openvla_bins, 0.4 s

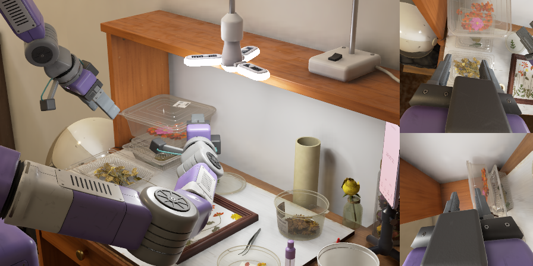R -4 -13 1495, -2 -39 92, 2 92 39, 36. L -218 -58 1507, 46 55 70, 68 28 -68, 62. Camera 735, -2 -91 -41

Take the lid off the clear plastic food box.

123 119 163 128 141 134 97 128 128 128 128 128 128 168
